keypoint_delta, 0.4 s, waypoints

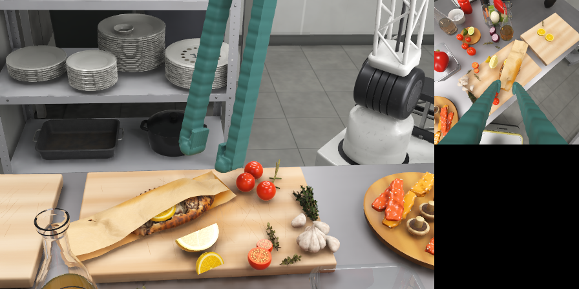R 8 475 705, -16 96 -21, -76 2 64, 47. Camera 573, 2 55 83, 100 -4 0

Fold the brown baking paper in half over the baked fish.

R530463497488495480473493505
